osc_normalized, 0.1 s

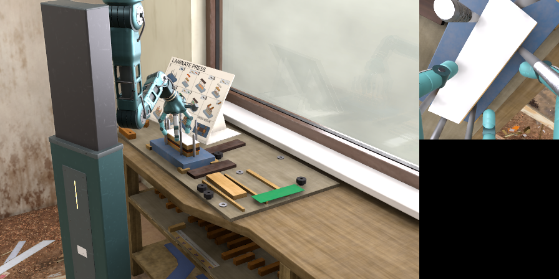R 398 80 121, 2 -2 -100, -96 28 -2, 86, tips 0 -52 152, 44 25 152, -44 25 153. Base. Camera -1153 -1324 926, 73 58 -37, 62 -78 0

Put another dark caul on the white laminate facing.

[0.000, 0.000, 0.124, 0.000, 0.000, 0.000, -0.15, 0.000, 0.007, 0.000, 0.000, 0.000, 0.000, 0.000, 0.000, 0.000, 0.000, 0.000, 0.000]
